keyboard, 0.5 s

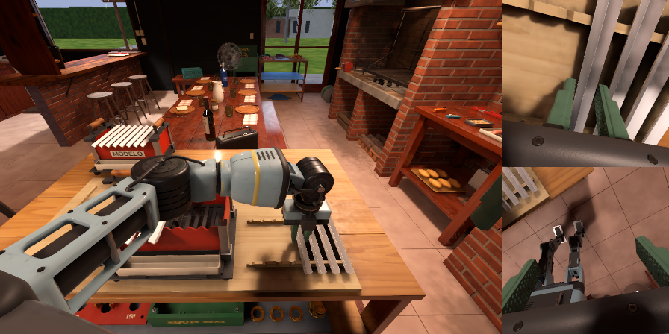R 338 192 155, 0 100 0, 96 0 -29, 110. L 137 488 370, 0 100 0, 100 0 1, 24. Base. Head 17 34. Camera 525, 0 57 83, 100 0 0

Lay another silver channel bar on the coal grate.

L> r1 x24
